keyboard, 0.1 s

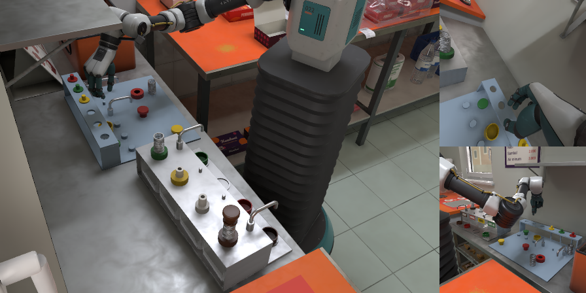R -309 836 1171, 1 100 -1, -48 0 -88, 27, tips 15 26 124, 24 68 125, 7 68 126, -10 40 66, -22 39 60. Base. Camera 1834, 5 67 74, 100 -7 0

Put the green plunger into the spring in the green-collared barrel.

> a16 f4 w18 e1
